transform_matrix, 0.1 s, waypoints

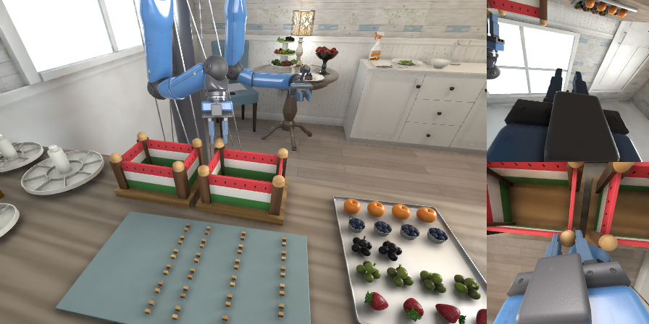R 328 -293 161, 23 -32 -92, -82 -57 0, 30. L 453 130 201, 54 -84 0, 84 54 0, 24. Base. Camera 768 -806 539, -46 68 -57, 83 55 -1
right matrix: 0.526 -0.820 0.226 0.328 -0.756 -0.572 -0.317 -0.293 0.390 -0.004 -0.921 0.161; gripper: 0.030
left matrix: 0.000 0.844 0.537 0.453 0.002 0.537 -0.844 0.130 -1.000 0.001 -0.002 0.201; gripper: 0.024
base: 0.000 0.000 0.000

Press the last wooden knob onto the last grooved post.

right matrix: 0.538 -0.812 0.225 0.328 -0.750 -0.583 -0.312 -0.293 0.385 -0.001 -0.923 0.153; gripper: 0.000
left matrix: 0.005 0.848 0.531 0.453 0.006 0.531 -0.848 0.130 -1.000 0.007 -0.003 0.201
